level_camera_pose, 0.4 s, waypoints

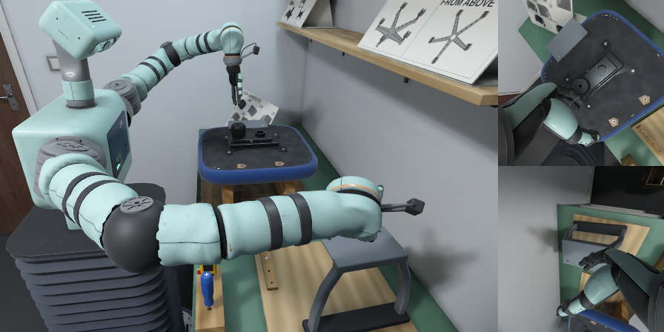R 251 369 492, 53 5 85, 0 100 -6, 75, tips 13 -4 104, 20 83 105, 5 83 105. L -34 313 1063, 15 74 -66, 16 -68 -72, 52, tips 12 -7 104, 18 -72 105, 3 -71 105. Base. Camera 767, 0 48 88, 100 0 0
R563592373553505585500600494075t500500500i500500500m500500500 L491578516515574434516432428052t500500500i500500500m500500500 B500500500

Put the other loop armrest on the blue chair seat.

R561596365552524582492597476075i501501500 L491578516515573434516432428052 B500499500
